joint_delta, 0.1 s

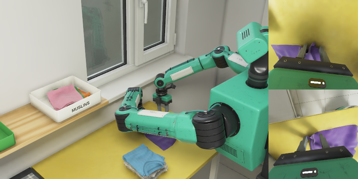R joints 87 21 -119 65 107 -68 -55, 677 -170 800, -16 0 -99, -98 -8 16, 44. L joints 72 10 -90 59 85 -86 118, 659 44 800, -21 1 -98, 92 -34 -20, 44. Torso joints 650. Base. Camera -458 1077 1907, 65 -58 -49, -67 -75 0

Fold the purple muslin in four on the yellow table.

L500501500501500500500500 B500500500
